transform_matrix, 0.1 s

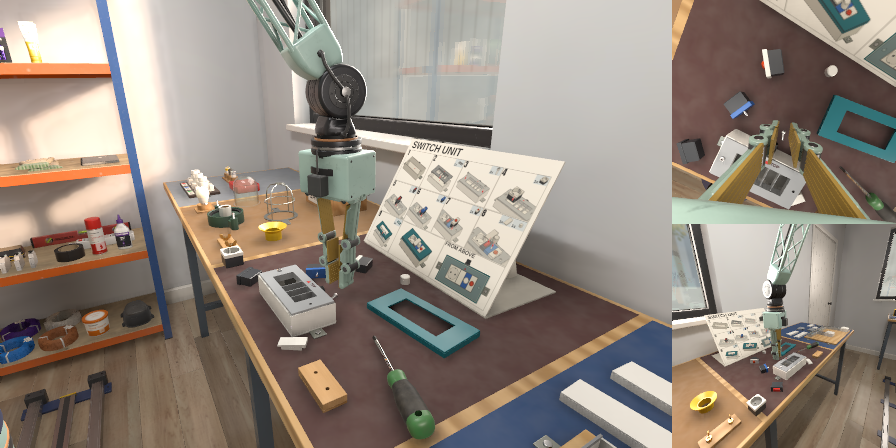R 741 -111 50, 0 0 -100, 34 -94 0, 21. Base. Camera 412 -710 390, 45 83 -33, 87 -48 -3
matrix: 0.942 0.336 0.000 0.741 0.336 -0.942 0.004 -0.111 0.002 -0.004 -1.000 0.050; gripper: 0.021
base: 0.000 0.000 0.000

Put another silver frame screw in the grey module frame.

matrix: 0.942 0.337 0.000 0.741 0.337 -0.942 0.004 -0.111 0.001 -0.004 -1.000 0.038
